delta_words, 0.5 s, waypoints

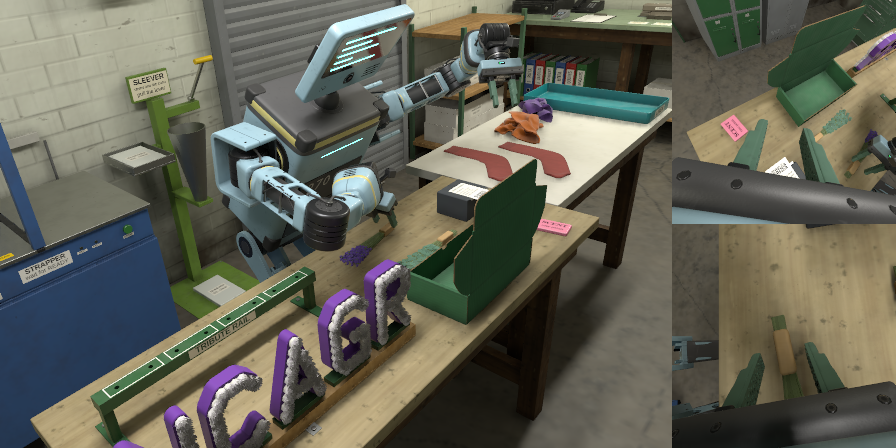R 87 782 1456, 28 88 39, 81 0 -58, 50. L 429 462 1498, 2 72 -69, -100 -1 -3, 40. Base. Camera 829, -4 47 88, 100 7 0

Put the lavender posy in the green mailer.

R right 6 down 26 away 8 ccw 1 L left 1 down 1 B500500500
